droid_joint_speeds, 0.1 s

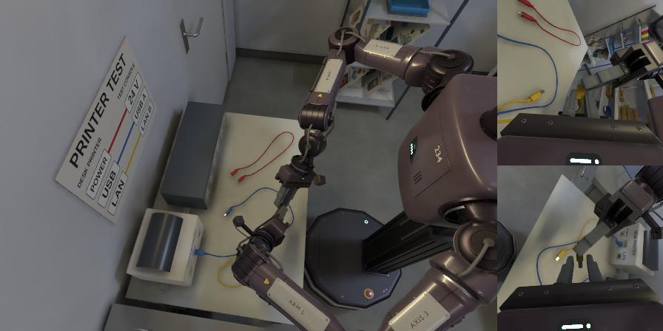R joints 71 38 -89 116 -42 -22 -152, 441 61 151, 29 60 -74, 74 35 57, 26. L joints 62 48 -78 85 -66 45 -98, 439 88 142, -33 -83 -45, -52 -24 82, 14. Torso joints 809. Base. Camera 491 409 1027, 7 -47 -88, -99 -15 0

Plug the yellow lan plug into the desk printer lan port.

[0.03, 0.05, 0.03, 0.08, -0.05, 0.01, 0.06, 0.77, 0.00, 0.00, 0.00, 0.00, 0.00, 0.00, 0.00, 1.00, 0.000, 0.000, 0.000, 0.00]
